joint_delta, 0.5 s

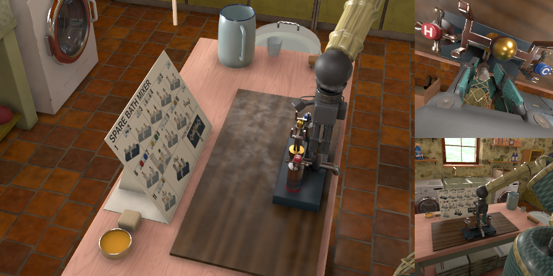R joints 146 26 45 121 -49 -61 73, 578 -60 1002, 0 0 -100, -18 -98 0, 33. Torso joints 515. Base. Camera 796 1008 1925, 6 -75 -65, -100 -7 0

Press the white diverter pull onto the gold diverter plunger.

R530516533472539433481500 B500500500
